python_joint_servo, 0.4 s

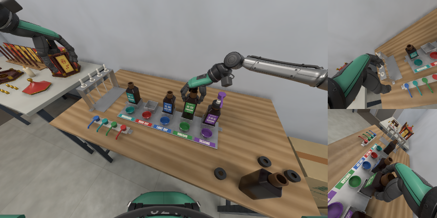R joints 99 53 -99 95 114 -52 -37, 519 -136 157, -2 2 -100, 34 94 1, 53, tips 15 13 125, 23 80 126, 6 80 125, -10 43 55, -22 42 50. L joints 101 76 -72 98 87 -77 11, 526 366 333, 0 1 -100, -98 21 0, 67, tips 15 -6 125, 24 -87 125, 6 -88 125, -10 -40 66, -21 -39 60. Torso joints 263. Base. Head 0 41. Camera 129 0 515, 68 0 -74, 0 -100 0
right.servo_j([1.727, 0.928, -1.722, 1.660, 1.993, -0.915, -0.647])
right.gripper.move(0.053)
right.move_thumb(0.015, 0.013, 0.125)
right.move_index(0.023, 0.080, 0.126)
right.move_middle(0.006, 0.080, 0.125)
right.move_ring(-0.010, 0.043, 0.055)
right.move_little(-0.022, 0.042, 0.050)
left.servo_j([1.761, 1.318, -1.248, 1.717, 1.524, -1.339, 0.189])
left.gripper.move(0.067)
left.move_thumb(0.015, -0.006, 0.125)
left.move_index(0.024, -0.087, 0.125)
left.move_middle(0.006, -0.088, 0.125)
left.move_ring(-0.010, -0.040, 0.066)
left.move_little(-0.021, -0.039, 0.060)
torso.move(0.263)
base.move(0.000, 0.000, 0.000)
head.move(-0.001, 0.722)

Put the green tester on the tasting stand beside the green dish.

right.servo_j([1.714, 0.928, -1.723, 1.660, 1.986, -0.904, -0.651])
right.gripper.move(0.038)
right.move_thumb(0.016, 0.037, 0.121)
right.move_index(0.023, 0.069, 0.124)
right.move_middle(0.006, 0.067, 0.122)
right.move_little(-0.021, 0.042, 0.050)
left.servo_j([1.761, 1.319, -1.248, 1.718, 1.524, -1.339, 0.189])
left.gripper.move(0.066)
left.move_little(-0.021, -0.039, 0.059)
